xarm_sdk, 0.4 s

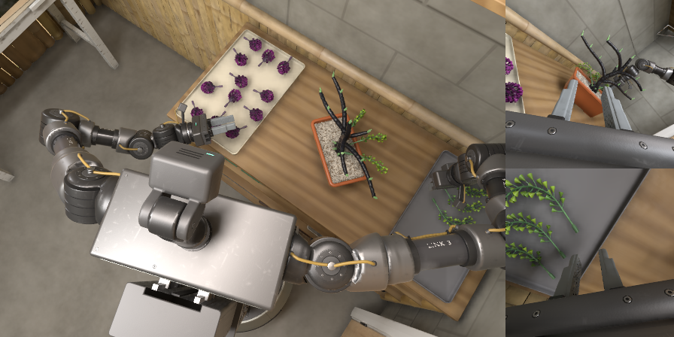R 424 -600 838, -1 2 -100, -36 93 2, 27. L 426 81 936, 49 -87 2, -72 -39 57, 36. Base. Camera 15 -151 1983, 26 11 -96, 28 -96 -4
right.set_servo_cartesian([424.4, -599.5, 837.5, 178.8, -0.3, -158.9])
right.set_gripper_position(208)
left.set_servo_cartesian([426.3, 80.6, 935.6, 87.5, -55.2, 31.4])
left.set_gripper_position(275)
base.move(0.0, 0.0, 0.0)

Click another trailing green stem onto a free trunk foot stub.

right.set_servo_cartesian([406.3, -624.9, 812.2, 179.7, -1.2, -143.1])
left.set_servo_cartesian([426.3, 80.9, 935.5, 87.5, -55.2, 31.5])
